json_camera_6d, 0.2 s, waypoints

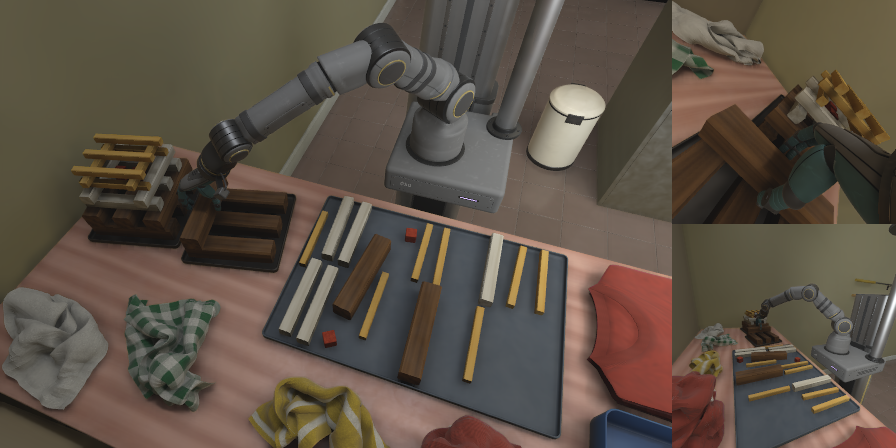R -295 -40 931, 3 61 79, -99 -10 12, 52, tips 12 7 105, 18 72 106, 3 71 106. Base. Camera 790, -3 -60 -80
{"arm": {"position": [-0.295, -0.040, 0.931], "rotation": [-0.153, 0.789, -0.595, -0.988, -0.102, 0.118], "gripper": 0.052, "thumb": [0.012, 0.007, 0.105], "index": [0.018, 0.072, 0.106], "middle": [0.003, 0.071, 0.106]}, "base": [0.000, 0.000, 0.000]}

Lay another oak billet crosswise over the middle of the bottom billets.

{"arm": {"position": [-0.293, -0.050, 0.917], "rotation": [-0.153, 0.789, -0.596, -0.988, -0.102, 0.118], "gripper": 0.052, "thumb": [0.013, 0.007, 0.105], "index": [0.018, 0.071, 0.106], "middle": [0.003, 0.071, 0.106]}, "base": [0.000, 0.000, 0.000]}
